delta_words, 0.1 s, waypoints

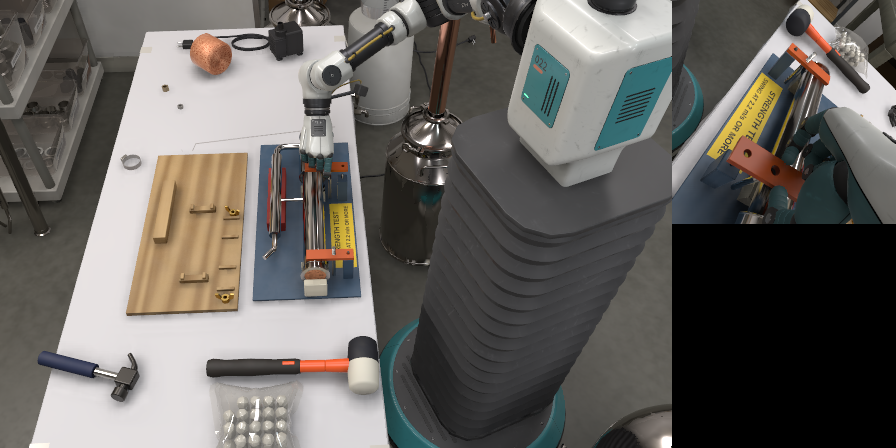R -27 1019 1057, -1 100 2, 3 2 -100, 12, tips 17 27 108, 19 62 109, 7 45 62, -10 43 56, -22 42 51. Base. Camera 1870, 0 76 66, 100 0 0

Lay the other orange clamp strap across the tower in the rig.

R down 15 near 1 tipaway 0 close 12t501512493i502482489m500499501r500500500l501499501 B500500499
